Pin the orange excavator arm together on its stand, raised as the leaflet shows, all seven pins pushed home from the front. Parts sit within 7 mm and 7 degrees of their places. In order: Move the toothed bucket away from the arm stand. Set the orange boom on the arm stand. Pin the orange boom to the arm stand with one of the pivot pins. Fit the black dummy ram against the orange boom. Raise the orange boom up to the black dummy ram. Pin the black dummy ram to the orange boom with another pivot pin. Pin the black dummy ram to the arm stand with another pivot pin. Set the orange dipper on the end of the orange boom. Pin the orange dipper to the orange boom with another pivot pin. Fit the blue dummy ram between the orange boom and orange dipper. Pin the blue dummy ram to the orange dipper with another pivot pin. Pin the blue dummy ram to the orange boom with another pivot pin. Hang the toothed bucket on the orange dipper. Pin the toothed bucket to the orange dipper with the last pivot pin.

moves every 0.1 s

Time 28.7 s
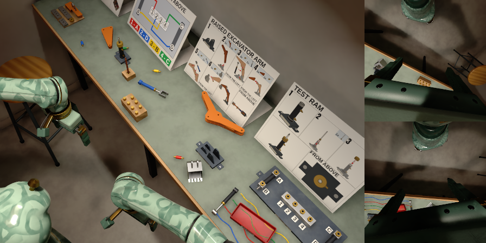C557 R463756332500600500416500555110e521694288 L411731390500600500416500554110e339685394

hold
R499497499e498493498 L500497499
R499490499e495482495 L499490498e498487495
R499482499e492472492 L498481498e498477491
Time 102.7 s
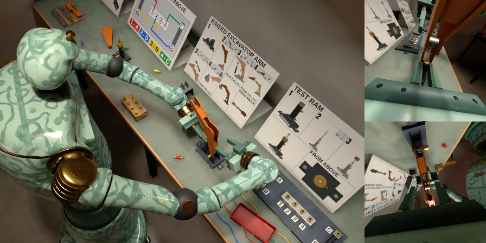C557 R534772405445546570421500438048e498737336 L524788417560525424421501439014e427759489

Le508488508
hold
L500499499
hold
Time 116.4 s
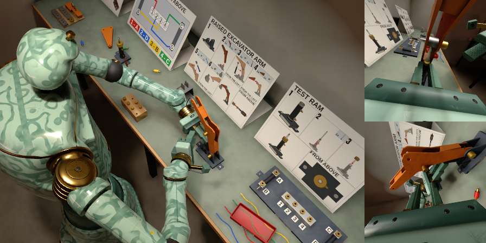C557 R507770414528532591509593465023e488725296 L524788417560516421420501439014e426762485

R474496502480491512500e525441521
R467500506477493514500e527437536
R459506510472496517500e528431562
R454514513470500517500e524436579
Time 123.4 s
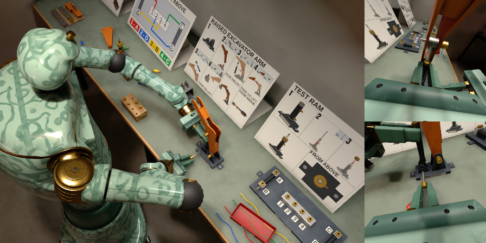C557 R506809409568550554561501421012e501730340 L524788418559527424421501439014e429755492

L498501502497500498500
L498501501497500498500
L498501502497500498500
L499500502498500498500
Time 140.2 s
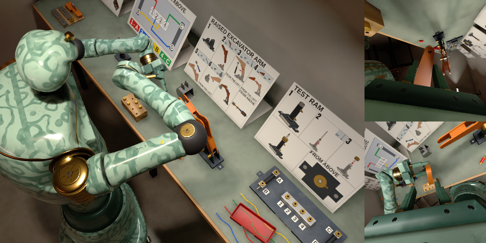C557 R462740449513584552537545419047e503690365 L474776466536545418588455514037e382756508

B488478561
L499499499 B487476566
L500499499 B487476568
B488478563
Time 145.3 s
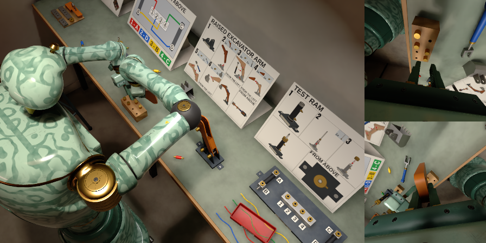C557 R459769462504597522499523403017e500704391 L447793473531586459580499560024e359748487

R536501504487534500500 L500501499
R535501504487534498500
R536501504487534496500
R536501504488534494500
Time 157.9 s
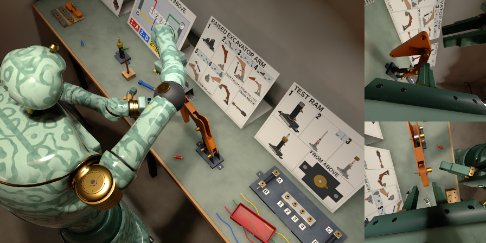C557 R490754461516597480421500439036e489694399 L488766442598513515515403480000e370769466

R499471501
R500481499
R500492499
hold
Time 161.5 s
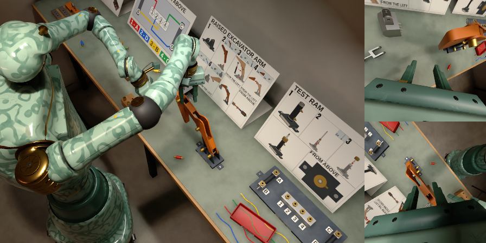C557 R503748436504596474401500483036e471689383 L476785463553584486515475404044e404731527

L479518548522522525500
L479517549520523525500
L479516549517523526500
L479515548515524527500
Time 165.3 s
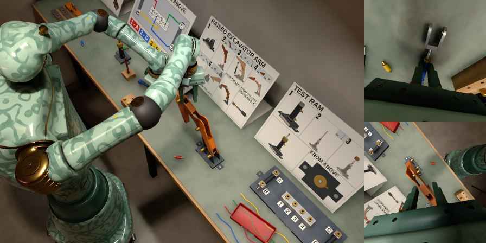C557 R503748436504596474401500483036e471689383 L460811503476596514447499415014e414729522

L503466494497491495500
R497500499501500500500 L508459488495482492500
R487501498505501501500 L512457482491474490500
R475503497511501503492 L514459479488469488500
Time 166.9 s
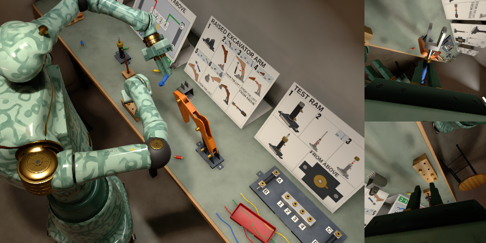C557 R449778462484589543406500466023e478720368 L484753470540566437577438485014e396714535

R470532533506486500500 L514477479470479508500
R471531532504484500500 L514479480469481509500
R474525525501483501500 L514480480468484509500
R478518517499484501500 L514482480467486510500
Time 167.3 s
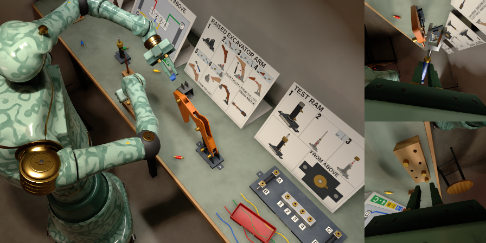C557 R436792476471586541418500443023e469732381 L491742460555536425582459539014e397718535

R487509508499490501500 L513484481466488511500
L513485481466490511500
L511489484472493509500e504537487
L507493489479496506500e501537486
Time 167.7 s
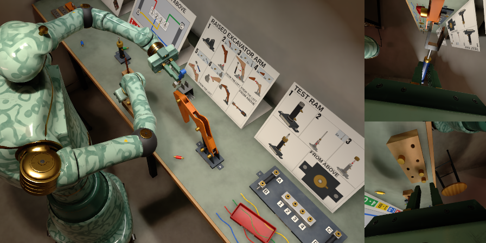C557 R434793477468587539422499438023e466734385 L497737453561510422579495561014e399730531

L503496495488498503500
hold
hold
hold
R501504498501500499500
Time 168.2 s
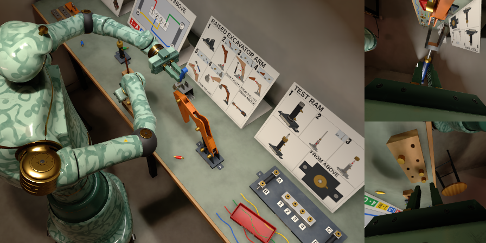C557 R434793477469587539422499438023e466734385 L497736453562506422578500562014e399736528

R503509497502501499497
R504513496502501499500
R504515496501501499500
R502515498
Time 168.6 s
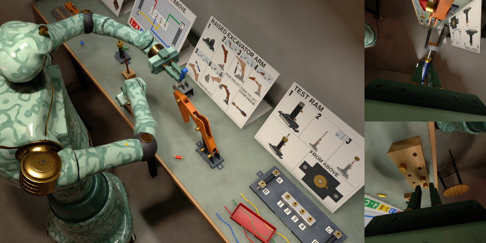C557 R435798475470586541421502439020e466737382 L497736452562506422578500562014e399736528

R500512499
R499507500
hold
hold
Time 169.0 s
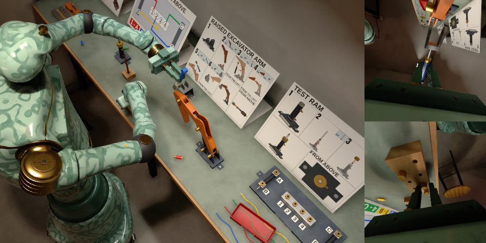C557 R436802475470586541421502439020e465739382 L497736452562506422578500562014e399736528

R500499500501500500479
hold
hold
hold
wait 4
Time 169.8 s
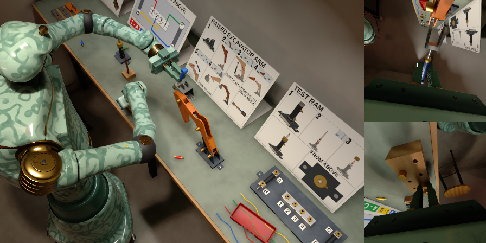C557 R436802476470586542421502439012e465740382 L497736453562506422578500562014e399736528

R499491499
R499480499
R500467499e510478501
R502461498502500498500
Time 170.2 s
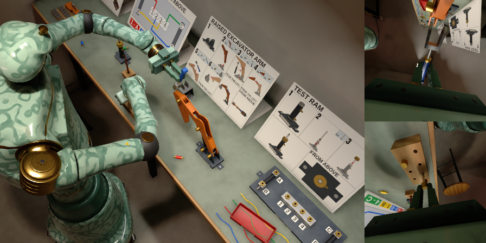C557 R436791475471586543420503439012e468734382 L497736453562506422578500562014e399736528

R513468492512497490500
R525478486523495482500 L500500499
R531483482528495477500
R531484481528495475500
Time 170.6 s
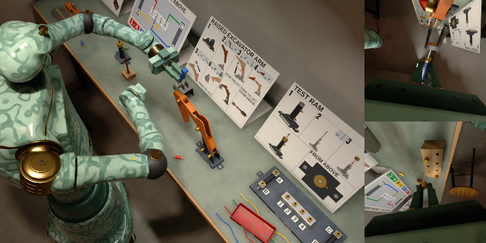C557 R447782469490572568431545443012e475733366 L497736452562506422578500562014e399736528

R530484481526497473500
R530485481524499471500
R531485480523501469500
R532484479522502468500
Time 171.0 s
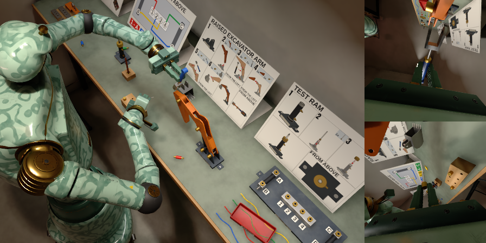C557 R459775462512547587457582462012e471745343 L497736452562506422578500562014e399736528

R532483478520505468500
R530484478519507469500
R524487480515507473500
R518491484511506479500
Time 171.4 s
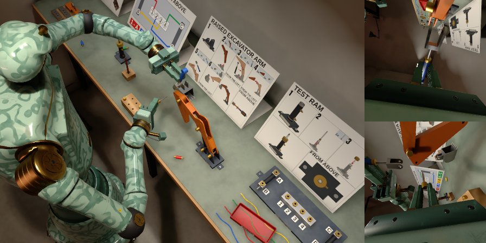C557 R473768452534509593500600490012e457759328 L497736452562506422578500562014e399736528

R510496491506504489500
R503500497502502496500
hold
hold
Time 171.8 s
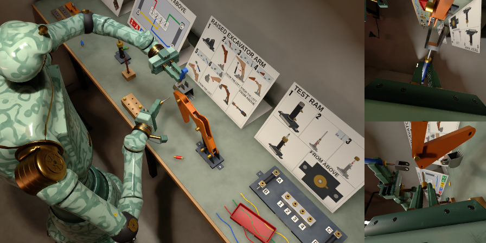C557 R474767450537504593506600494012e452764326 L497736452562506422578500562014e399736528

L501510498
L502519498
L502514499
L501504500500499500500
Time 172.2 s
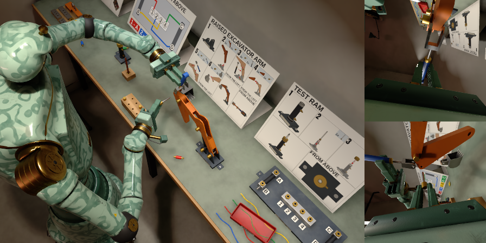C557 R474768450537504593506600494012e452764326 L498742452562506422578500562014e399740526

hold
L499499499
hold
L499500500500499500500
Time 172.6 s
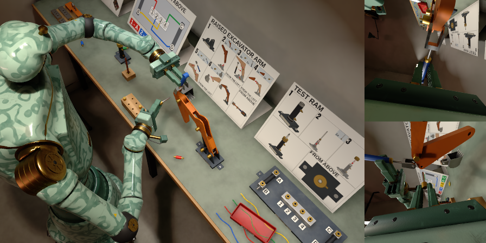C557 R474768450537504593506600494012e452764326 L498742452563506422578500563014e399740526

L499500500501499500500
hold
hold
L499501500
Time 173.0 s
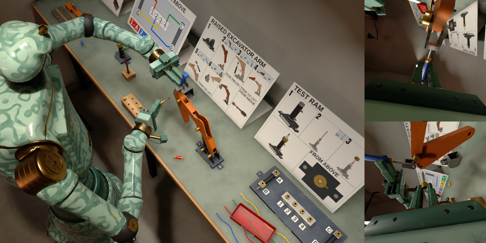C557 R474768450537504593506600494012e452764326 L498742452563507423577500563014e399739527

L499502501
L500502501
hold
L499500499
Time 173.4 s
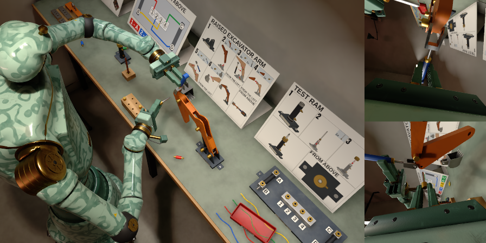C557 R474768450537504593506600494012e452764326 L498743452563507423577500563014e398740526

L498500499
L498501500
L499502501
hold
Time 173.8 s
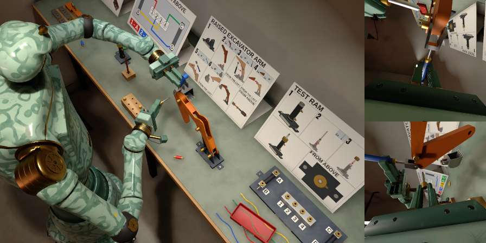C557 R474768450537504593506600494012e452764326 L497744452563507423577500563014e398740526

hold
hold
hold
R503498502499500501500 L499504501499499500500
R506496504498499502500 L498508503499498500500
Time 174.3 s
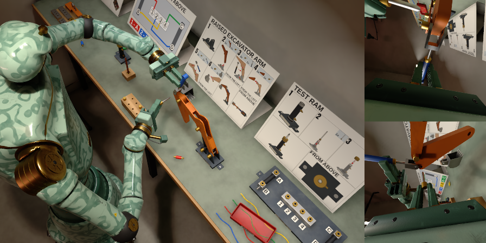C557 R475767450537504593506600493012e453763327 L497745452564507423577500564014e397741526

L498509503
R501499500499500501500 L498508502
hold
L499501500
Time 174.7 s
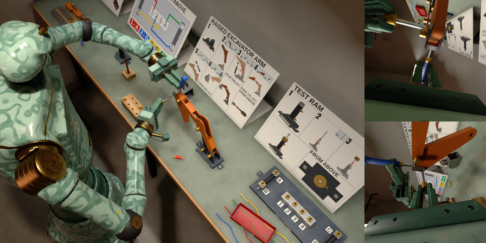C557 R476767451537507593504600491012e455761327 L497748453565506424576500565014e396744525

hold
hold
hold
R502500501501498499500
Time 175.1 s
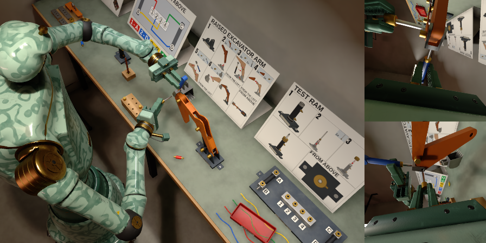C557 R476767451537507593504600491012e455761327 L497748454565506424576500565014e396744525

R504500502502497499500 L499499499501499500500
R505500503
R507500505500499500500 L500499500500500500500
R508499506
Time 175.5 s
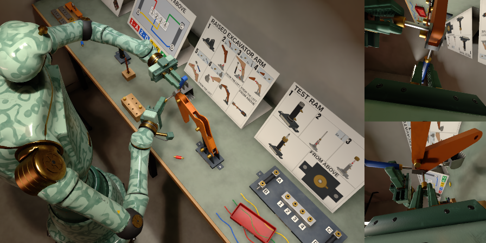C557 R479767453534505594505600493012e456761328 L497748454565507424576500565014e396743526

R507499506
R504499504
hold
hold
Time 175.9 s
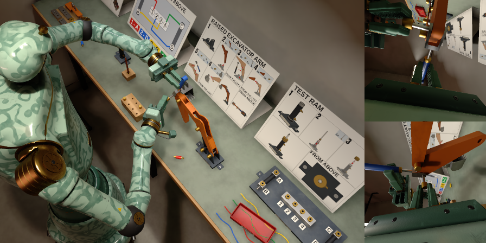C557 R481767455534505594505600493012e457760330 L497748454565507424576500565014e396743526

R504499503
R509500507
R510500509
R509499508
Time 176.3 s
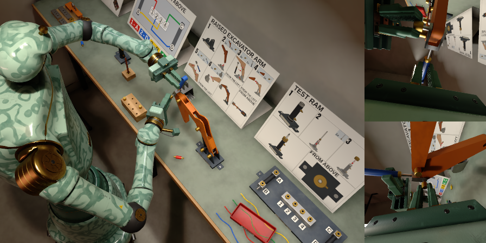C557 R484767458534505594505600493012e458760333 L497748454565507424576500565014e396743526

R507499506
R505499504
hold
R501500501500500500511
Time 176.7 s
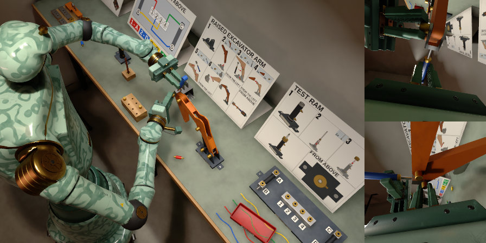C557 R486767459533505594505600493012e459759335 L497748454565507425576499565014e396743526

hold
hold
hold
hold
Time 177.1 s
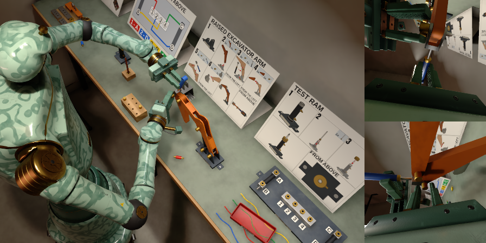C557 R486767459533505594505600493023e459760335 L497748454565507424576500565014e396743526

hold
R499499498
R490499492
R482500486
R486500488
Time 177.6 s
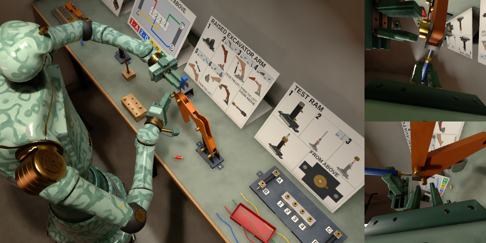C557 R482767456533505594505600493023e458760331 L497748454565507424576500565014e396743526

hold
hold
hold
hold
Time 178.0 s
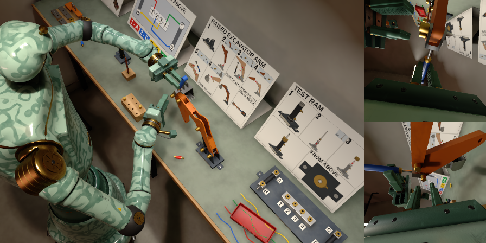C557 R481767455533505594505600493023e457760330 L497748454565507424576500565014e396743526

hold
hold
hold
hold
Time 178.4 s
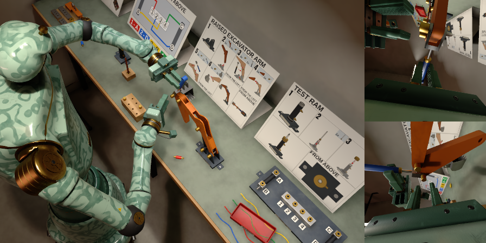C557 R481767455533505594505600493023e457760330 L497748454565507424576500565014e396743526

hold
hold
hold
hold
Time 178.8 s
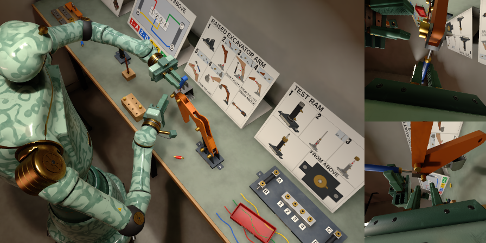C557 R481767455533505594505600493023e457760330 L497748454565507424576500565014e396743526

hold
hold
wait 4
R491504505497499507500 L501498497504500503500
R481510511494497516500 L503498493508500507500
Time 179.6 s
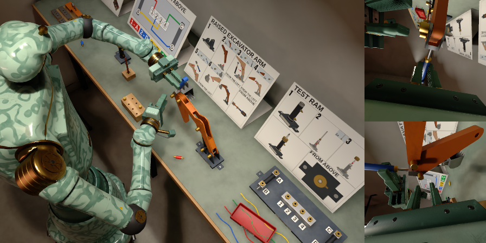C557 R480768456533508594501600491023e459759331 L497748453565510425576500565014e397741527

R473515517490496524500 L506499492512500511500
R466519520486497529500 L508499490515501513500
R463521520484498530500 L508499490517500513500e533432498
R462521520483500531500 L508500490517500513500e532436489
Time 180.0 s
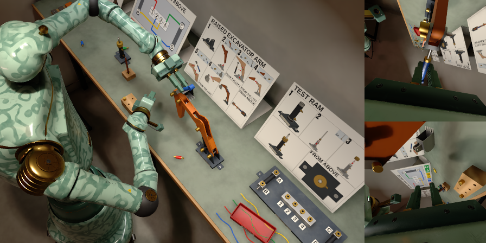C557 R464777465517540590457585471023e468750342 L501748448559540430576500565014e409715529

R462520519481502530500 L509501490517500514500e532444480
R462519518480503529500 L510502490517499514500
R462519518479506529500 L509503490516499513500
R462519518478507528500 L508505489517500513500
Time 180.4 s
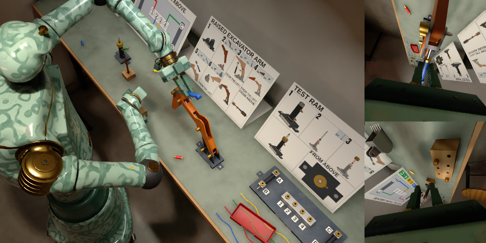C557 R447785474499568573424547455023e471743362 L505750444548568444576499565014e422694519

R462518518477508525500 L508506489517500514500
R463516517477510523500 L508507488516500514500
R468513513480509519500 L507509489516500513500
R476509509485507513500 L506511489516500513500
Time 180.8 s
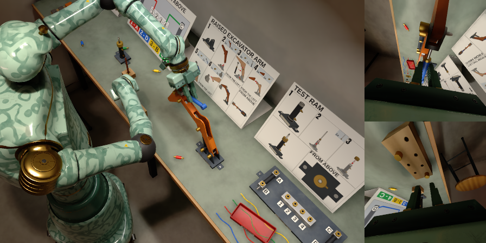C557 R432793481482585550410506457023e465739382 L508754441532588465576499565014e433686503

R488504504492504507500 L505512490516500514500
R497500501497501502500 L505512490515500513500
L504511491512500511500
L502509493509501508500
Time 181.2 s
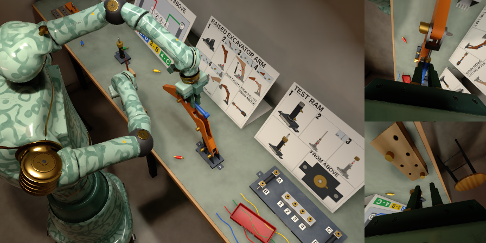C557 R431793482480587546409500459023e463738387 L510758439514598485576499565014e442686485

R499500500 L500506495504501504500
hold
hold
hold
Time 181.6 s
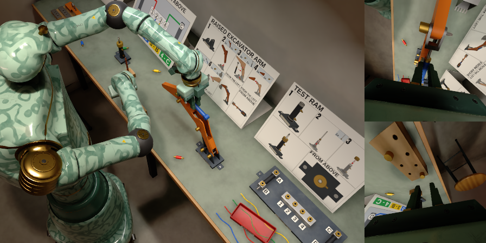C557 R431793482480587546409500459023e463738387 L510759438512599488576499565014e443688481

hold
hold
hold
R501500500
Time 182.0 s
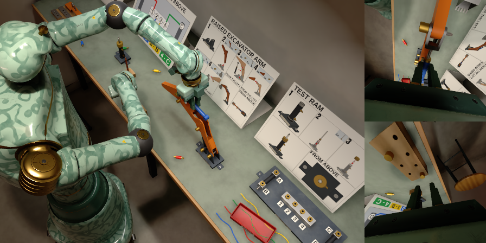C557 R431793482480587546409500459023e463738387 L510759438512599488577499564014e444688481

hold
hold
R500499499
hold
L500500499
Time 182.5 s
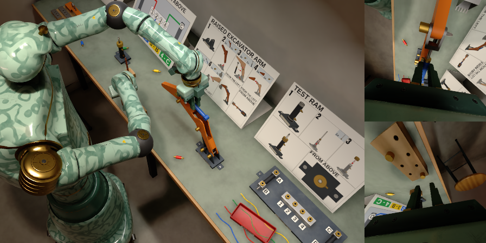C557 R431793482480587546409500459023e463738387 L510759438512599488577499564014e444688481

hold
hold
hold
hold
hold
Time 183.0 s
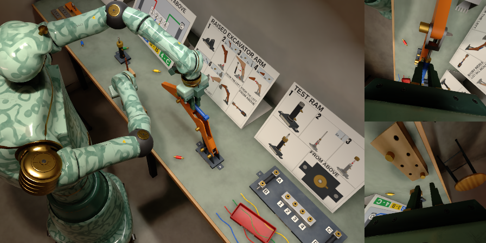C557 R431793482480587546409500459023e463738387 L510759438512599487577499564014e444688481

hold
hold
hold
hold
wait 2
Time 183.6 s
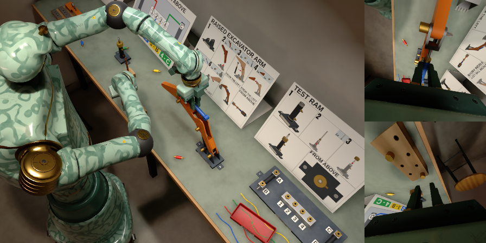C557 R431793482480587546409500459023e463738387 L510759438512599487577499564014e444688481

hold
R500509500500501501497
R500518501501502502500
R500519500501502501500
